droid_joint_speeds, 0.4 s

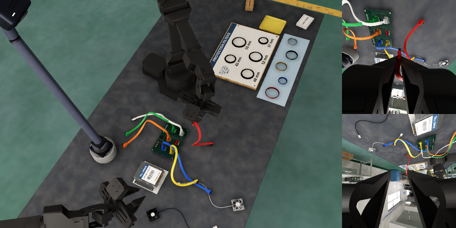R joints 45 -11 118 50 32 -63, 308 -102 231, 22 79 -57, -96 26 0, 29. L joints 36 -9 108 17 73 -48, 298 224 195, -5 -32 -95, 98 15 -10, 5. Camera 643 -285 1234, -35 40 -85, 82 57 -7

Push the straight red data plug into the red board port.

[0.00, 0.00, 0.00, 0.00, 0.00, 0.00, 0.55, 0.51, -0.15, 0.65, -0.17, -0.75, 0.39, 1.00]
